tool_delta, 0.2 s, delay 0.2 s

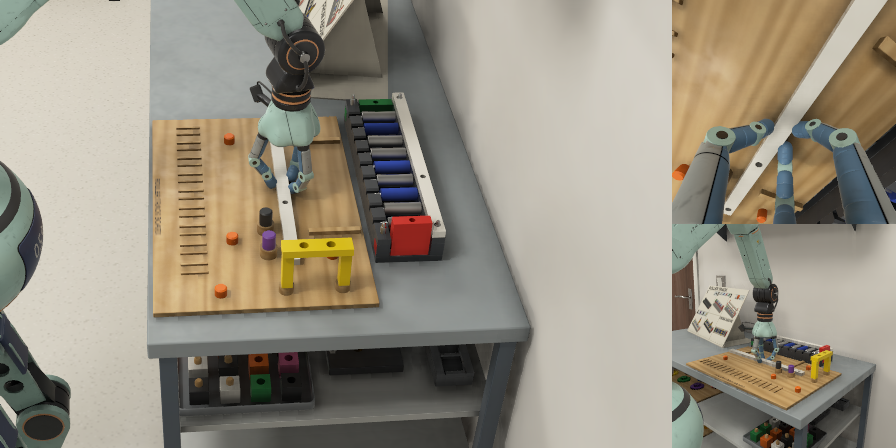R -15 1067 1422, -2 100 0, 99 2 13, 22, tips 0 -21 146, 15 10 145, -15 10 145. Base. Camera 1951, 4 63 78, 100 -6 0

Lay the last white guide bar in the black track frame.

R501504483500500500485t500511496i496493497m504492497 B500500500
